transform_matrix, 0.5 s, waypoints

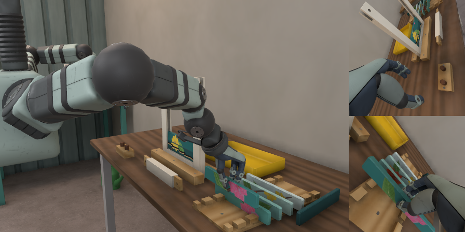R 490 -342 88, 0 -1 -100, 100 0 0, 6, tips 13 30 104, 20 48 105, 5 48 105, -9 36 47. L 434 318 198, -1 0 -100, -71 70 1, 52, tips 13 -7 104, 19 -72 105, 6 -71 105, -8 -34 55. Base. Camera 23 -905 422, 47 85 -21, 87 -49 -3
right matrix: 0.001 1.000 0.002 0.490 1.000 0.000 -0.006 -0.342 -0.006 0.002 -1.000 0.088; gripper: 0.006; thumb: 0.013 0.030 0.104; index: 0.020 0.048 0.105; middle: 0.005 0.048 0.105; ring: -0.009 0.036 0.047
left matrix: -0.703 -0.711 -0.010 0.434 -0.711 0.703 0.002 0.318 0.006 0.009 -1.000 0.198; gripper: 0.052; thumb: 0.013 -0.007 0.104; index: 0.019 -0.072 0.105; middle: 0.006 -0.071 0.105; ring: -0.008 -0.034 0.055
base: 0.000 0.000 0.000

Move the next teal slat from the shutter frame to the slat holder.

right matrix: -0.013 1.000 0.016 0.488 1.000 0.013 -0.022 -0.342 -0.022 0.015 -1.000 0.053; gripper: 0.000; thumb: 0.013 0.040 0.101; index: 0.019 0.042 0.103; middle: 0.005 0.043 0.103
left matrix: -0.703 -0.711 -0.011 0.434 -0.711 0.703 0.002 0.318 0.006 0.009 -1.000 0.198; middle: 0.006 -0.072 0.105
